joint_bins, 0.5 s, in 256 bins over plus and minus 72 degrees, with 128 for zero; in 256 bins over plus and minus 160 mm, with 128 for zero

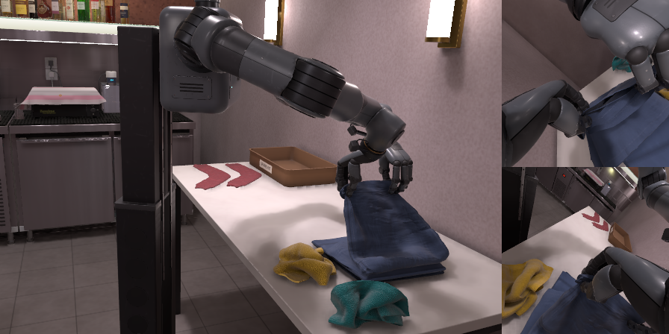R joints 60 47 -75 104 104 -58 -62, 447 -13 1006, 0 0 -100, -48 88 0, 0, tips 15 45 121, 25 58 124, 6 59 125, -13 54 122. L joints 40 46 -56 101 63 -47 -7, 572 56 1007, 2 -4 -100, -49 87 -4, 2, tips 17 -41 121, 25 -59 124, 6 -60 125, -13 -53 122. Torso joints 839. Base. Camera 289 -1197 1367, -9 96 -25, 99 10 4

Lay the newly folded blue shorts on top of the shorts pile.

125 117 122 123 119 135 132 0 128 128 128 128 128 128 128 128 128 128 128 128 119 133 127 128 127 136 122 0 128 128 128 128 128 128 128 128 128 128 128 128 129 128 128 128
